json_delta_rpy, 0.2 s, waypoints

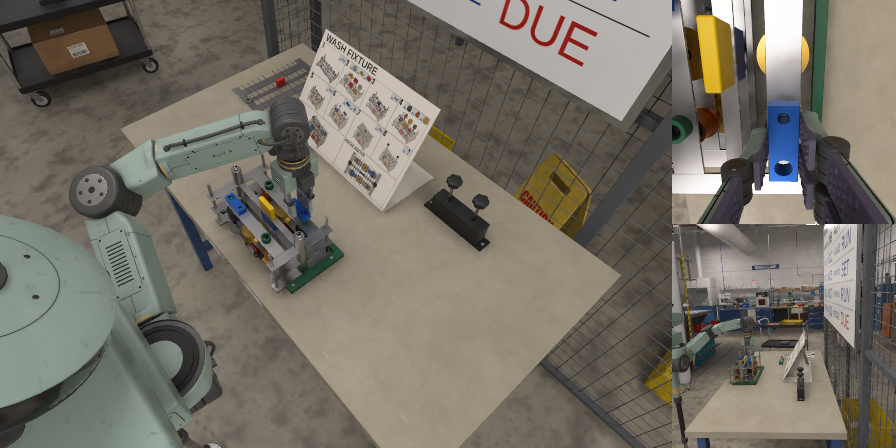R 618 197 149, 0 0 -100, 100 0 0, 21. Base. Camera 281 -343 958, 37 45 -81, 77 -64 0

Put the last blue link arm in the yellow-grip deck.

{"arm": {"position": {"x": 0.0, "y": 0.0, "z": -3.0}, "grip": 0.10}, "base": {"forward": 0.0, "left": 0.1, "turn_left": 0.0}}
